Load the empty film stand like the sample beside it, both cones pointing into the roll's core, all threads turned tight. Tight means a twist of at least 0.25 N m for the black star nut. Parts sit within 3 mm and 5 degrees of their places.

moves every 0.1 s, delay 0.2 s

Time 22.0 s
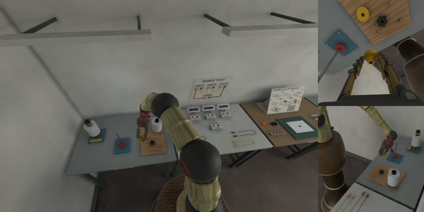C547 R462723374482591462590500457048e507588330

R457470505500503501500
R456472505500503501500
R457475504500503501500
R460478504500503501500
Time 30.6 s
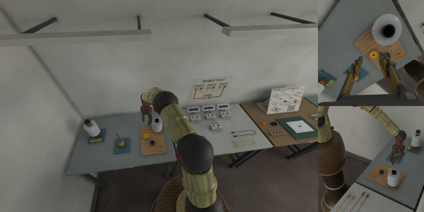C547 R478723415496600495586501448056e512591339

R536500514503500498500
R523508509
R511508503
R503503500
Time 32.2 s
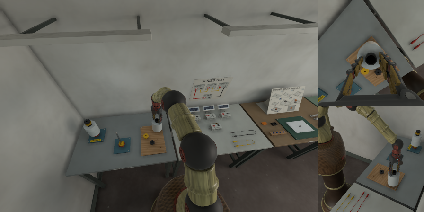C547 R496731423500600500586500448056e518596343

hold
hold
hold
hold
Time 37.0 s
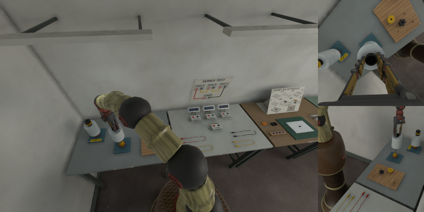C547 R414700379500600500586500448038e483579314

R502529499
R502519499
R501512499
R502512498500500500517
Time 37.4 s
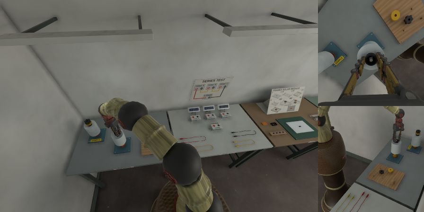C547 R415717379500600500586500448038e479589318

R502508498
R502502499
hold
hold
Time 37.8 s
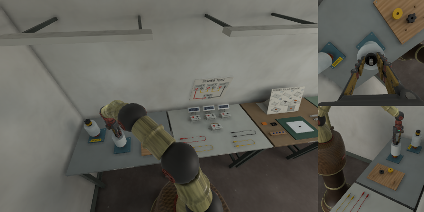C547 R414721379500600500586500448038e477592319

hold
hold
hold
hold
hold
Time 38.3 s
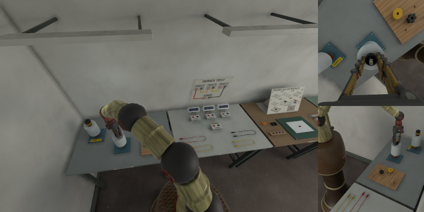C547 R414721379500600500586500448041e477592319

hold
hold
R501487500
R502477502500500500507
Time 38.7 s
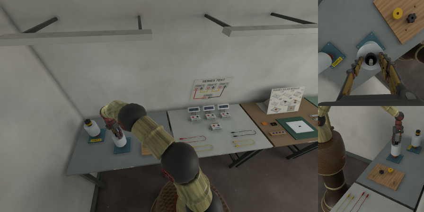C547 R414722379500600500586500448056e477592319

R508474515
R517482527
R525495536
R532507536
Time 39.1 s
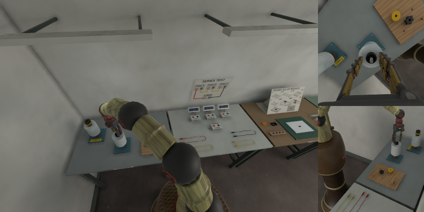C547 R416714384500600500586500448056e480589321

R538517528
R542522517
R545526508
R545528504
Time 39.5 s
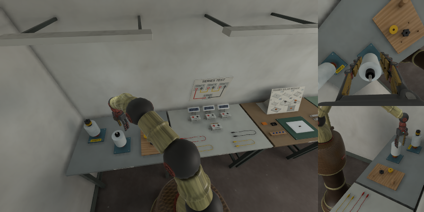C547 R429719396500600499586500448063e486592328

R544530502
R544531501
R543532501
R542532500
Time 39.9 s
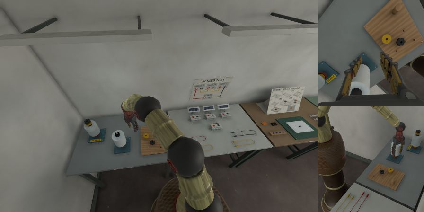C547 R445730399500600500586500448063e491594332

R540534499
R535533500
R525529499
R514523500
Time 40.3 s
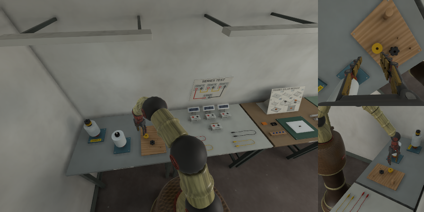C547 R462744399500600500586500448063e498599336

R506513499
R502505499
hold
hold
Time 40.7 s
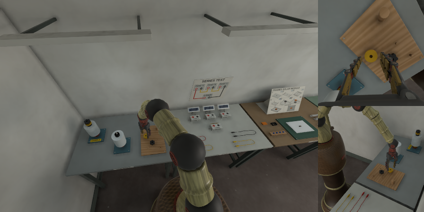C547 R469755399500600500586500448063e500605339

hold
hold
R501505500
R502511500
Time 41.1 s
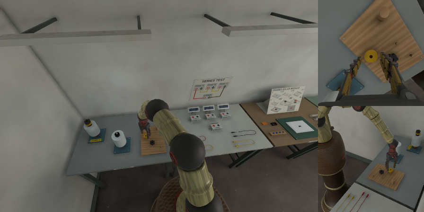C547 R469756400500600500586500448063e500605339

R502515499
R501513500500500501476
R501508499
hold
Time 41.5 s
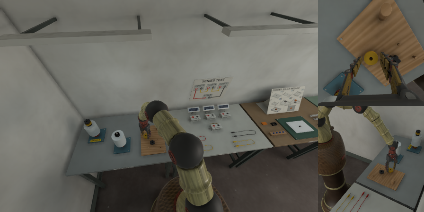C547 R469761400500600500586500448063e499609340

hold
hold
R501499499
hold
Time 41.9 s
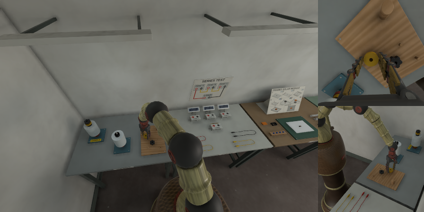C547 R469762400499600500586500448049e499611341

hold
R501487499
R501473499
R497457498
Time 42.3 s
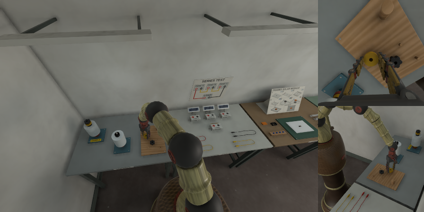C547 R469762400500600500586500448048e499611341

R492449495
R483446493
R475449491
R468453489
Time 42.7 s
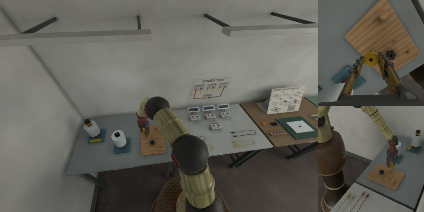C547 R466745398499600501586501448048e500599336

R465456488
R464458486500500500500
R463459485500500500500
R462459485
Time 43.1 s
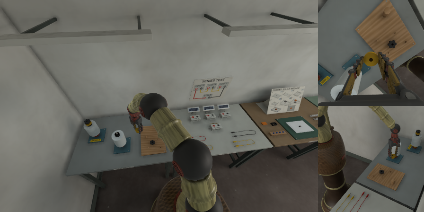C547 R453726394500600500586500448048e496587329

R461462484
R461465485
R463469485
R465475487
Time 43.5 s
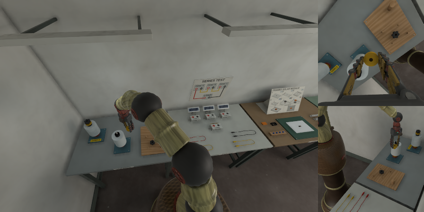C547 R436710388500600501586500448048e491580321

R467481488
R472489488
R475493490
R483500491
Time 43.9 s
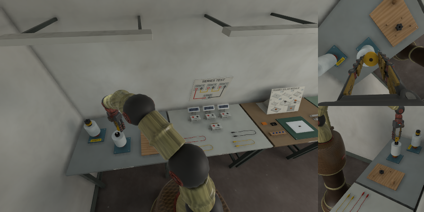C547 R420701382500600500586500448048e484579316

R490504495
R497504497
R500501499
hold
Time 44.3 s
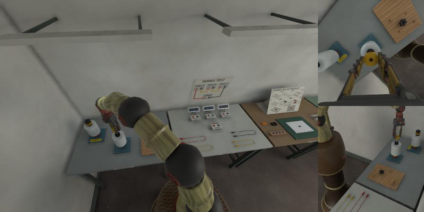C547 R415702380500600500586500448048e482580316

hold
R501499499
R500502499
R500503499
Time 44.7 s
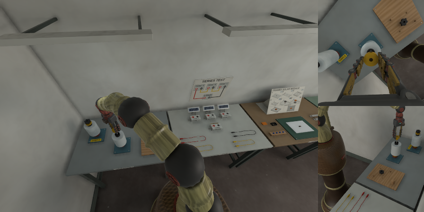C547 R414703380500600500586500448048e481581316

R500503499
R501503499
R502503499
R502502499
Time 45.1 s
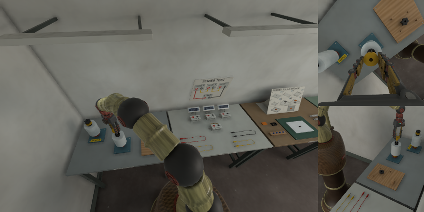C547 R414705380500600500586500448048e480582316

R502503499
R501498499
R502498499
hold
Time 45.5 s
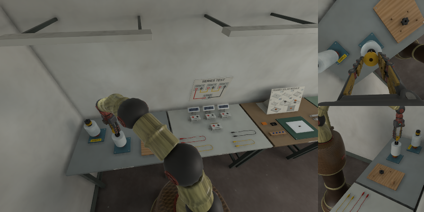C547 R413705380500600500586500448048e480583317

hold
R502498499
hold
hold
R502496500
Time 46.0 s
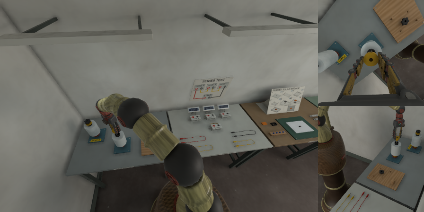C547 R414705380500600500586500448048e480582317

R502494500
R502494499
hold
hold
hold
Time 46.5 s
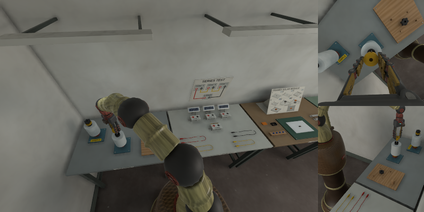C547 R414704380500600500586500448048e481582316

hold
R502498499
R503499499
R503500499
R502500499
R501501499
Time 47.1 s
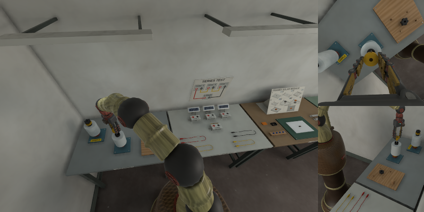C547 R414704380500600500586500448048e481582316

R501501499
R502502499
R502501499
R502500499
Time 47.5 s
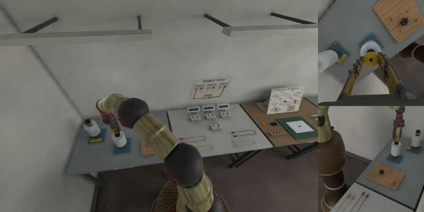C547 R414706380500600500586500448048e480582317

hold
hold
R501505499
R501512499
R502517499
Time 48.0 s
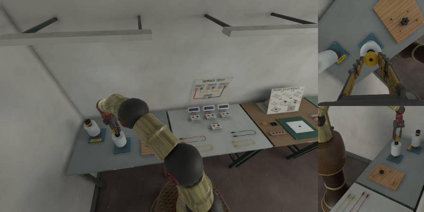C547 R414706380500600500586500448048e480583317

R501516500
R502515499
R502513499500500500515
R502504499
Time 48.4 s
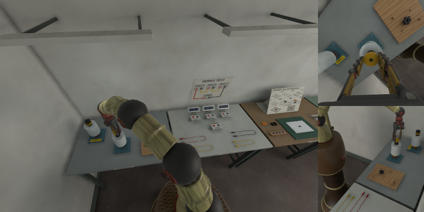C547 R414713380500600500586500448048e478586318

R502500499
R502498499
hold
hold
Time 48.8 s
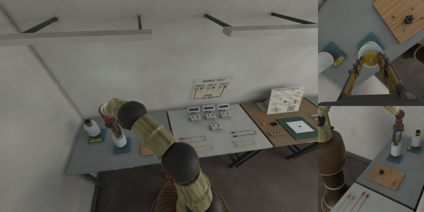C547 R414717380500600500586500448049e478588319

hold
hold
hold
hold
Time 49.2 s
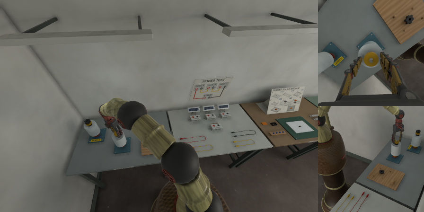C547 R414717380500600500586500448063e478589319

hold
R502487499
R504475499500500500497
R518467501501502501500
R534471501500503500500
R547484502500505500500
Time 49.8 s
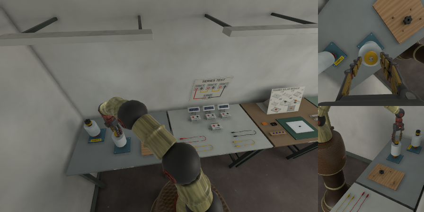C547 R415712379500600500586500448063e479586318

R551500503500506500500
R551517503499507500500
R547524503499507499500
R545530502500508499500
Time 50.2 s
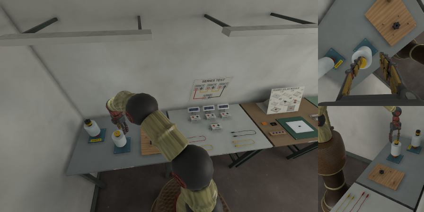C547 R431706381499600501582501443060e489576317

R544532502500509500500
R544533501500509500500
R543534501500509499500
R541535502501508499500
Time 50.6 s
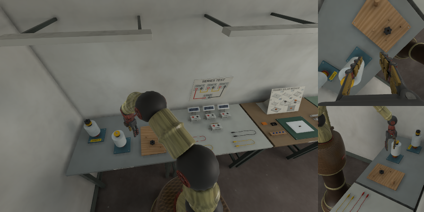C547 R450719382499600500575500434060e496578320

R540536502501508500500
R540536501500508500500
R539536501500507500500
R537537501501506500500
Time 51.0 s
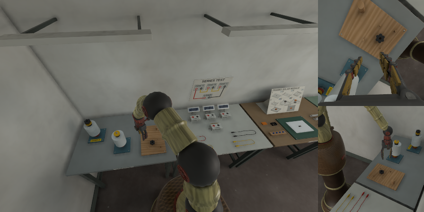C547 R467735383500600500566500425060e501584326

R532536502501505500500
R523532501
R513525500
R506514499
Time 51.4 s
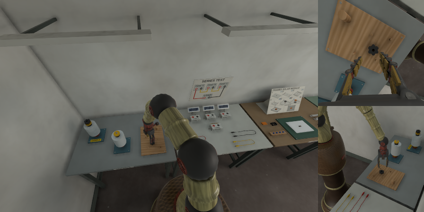C547 R483753384499600500558500419060e506595335

R502505499
hold
hold
R502498499
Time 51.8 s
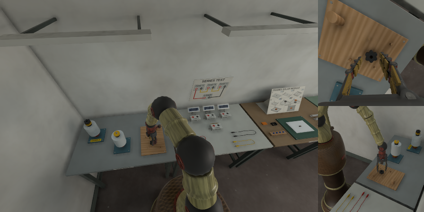C547 R485759384499600500558500419060e507598336

hold
R501499500500501500500
R501505499
R502511498500502500500
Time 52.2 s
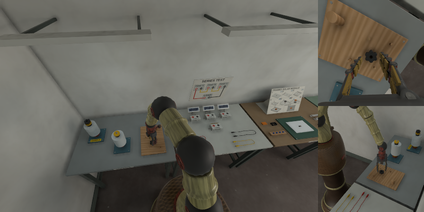C547 R485759384500600500558500419060e506598336

R502515498
R501513499500501500477
R501507500
R501502499
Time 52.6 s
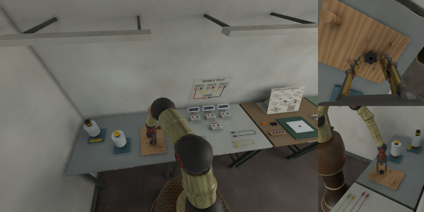C547 R485763384500600500556500417060e506602338

hold
hold
hold
hold
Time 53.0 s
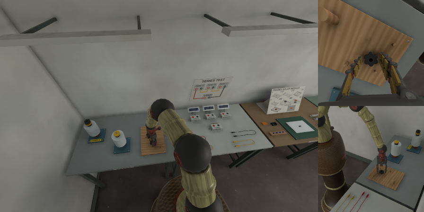C547 R485765384500600500556500417058e505604338

hold
hold
hold
R501487500500500500490
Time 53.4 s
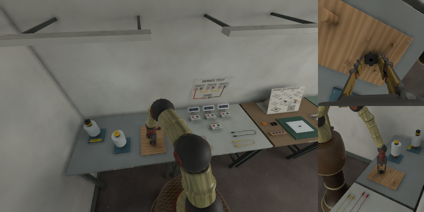C547 R485765384500600500556500417045e505604338

R500475500500499500500
R492461500500495500500
R482456497500491500500
R472454497500485500500
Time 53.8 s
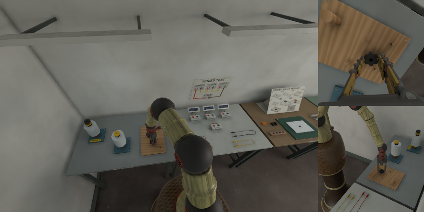C547 R485761384500600500557500418044e506600336

R466457497499479500500
R462460498499475500500
R461462498499473500500
R460462498500471501500
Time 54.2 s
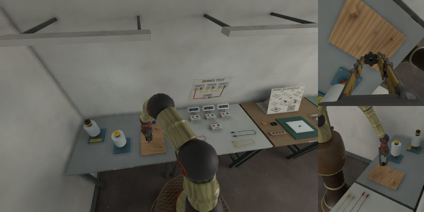C547 R474743383500600501572500431044e503588330

R460462497500470501500
R460464496499470501500
R459464497499470500500
R458466497500470500500
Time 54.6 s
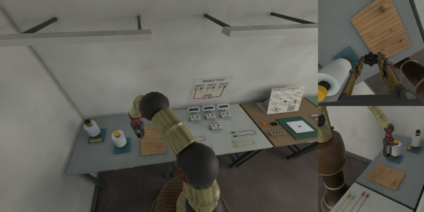C547 R457728382500600501594500466044e497581323

R458467497500471501500
R459470497500475501500
R461474497499479501500
R464480497500483501500
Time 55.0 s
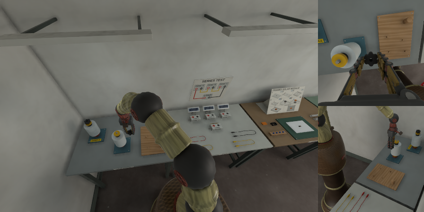C547 R437712381500600500599500514044e490577318

R467485497500486501500
R470490497500490500500
R475493498500494500500
R483499498500497501500
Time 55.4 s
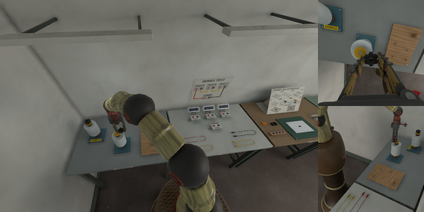C547 R423705380500600500594500535044e485578317

R490503499
R497504498
R500501499
R501498499
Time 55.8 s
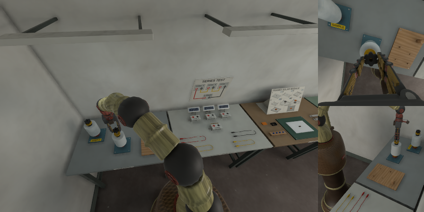C547 R415705380500600500591500541044e481581317

hold
hold
R501499499
R501502499
R501503498
